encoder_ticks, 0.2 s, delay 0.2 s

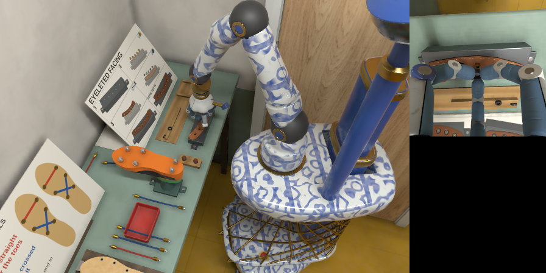R joints 43 24 2 132 -2 25 -77, 311 -224 54, 0 0 -100, 80 60 0, 10, tips 0 -13 133, 10 6 132, -12 7 133. Torso joints 529. Base. Camera 328 662 1178, -1 -58 -81, -100 7 -3
2538,2317,2067,3547,2027,2328,1175,10,0,-13,133,10,6,132,-12,7,133,529,0,0,2048

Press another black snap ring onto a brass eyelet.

2535,2354,2064,3548,2024,2290,1179,0,0,-8,129,3,3,127,-4,2,127,529,0,0,2048
